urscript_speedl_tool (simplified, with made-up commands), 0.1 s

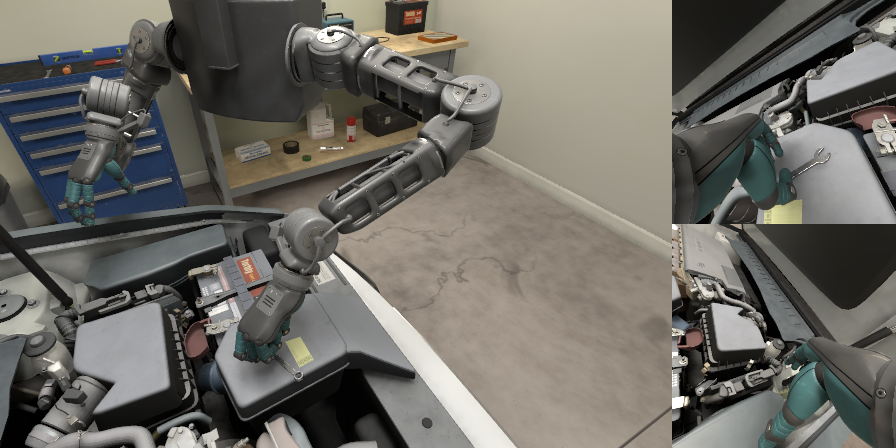R -497 452 686, 1 100 0, -38 1 -92, 96, tips 15 -12 123, 21 106 124, 4 106 125, -13 107 122. L -133 563 396, -1 100 -1, 66 2 75, 10, tips 17 -29 106, 18 -65 107, 6 -43 74, -10 -40 66. Base. Camera 849, -2 60 80, 100 3 0

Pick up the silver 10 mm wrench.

right: speedl(in_tool([0.000, 0.000, 0.000, 0.00, 0.00, 0.00]), a=5)
right: rq_move(0)
right: set_thumb([0.000, 0.000, 0.000])
right: set_index([0.000, 0.000, 0.000])
right: set_middle([0.000, 0.000, 0.000])
right: set_ring([0.000, 0.000, 0.000])
left: speedl(in_tool([0.007, 0.009, 0.020, 0.00, 0.00, 0.00]), a=5)
left: rq_move(229)
left: set_thumb([0.000, 0.000, 0.000])
left: set_index([0.000, 0.000, 0.000])
left: set_middle([0.000, 0.000, 0.000])
left: set_ring([0.000, 0.000, 0.000])
set_base([0.000, 0.000, 0.00])
